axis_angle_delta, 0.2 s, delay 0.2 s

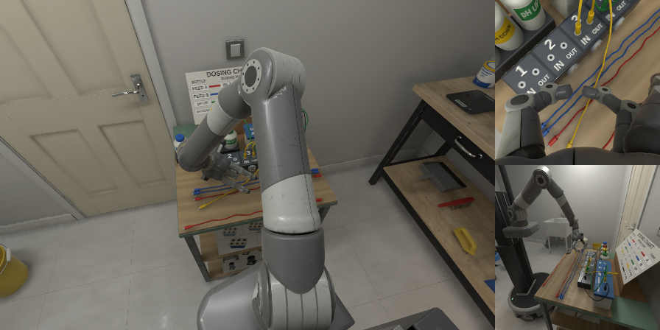R 607 -94 866, 24 -48 -84, -89 -46 1, 15, tips 0 -21 158, 30 124 157, 0 18 160, -30 125 157. Base. Head -28 50. Camera 8 121 1665, 57 -30 -77, -46 -89 0

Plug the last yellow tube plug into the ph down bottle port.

position: -2.1 4.8 0.2; rotation: 0.88 0.33 -0.33 35.9; gripper: 1.5; thumb: 0.0 0.0 0.0; index: 0.0 0.0 0.0; middle: 0.0 0.0 0.0; ring: 0.0 0.0 0.0
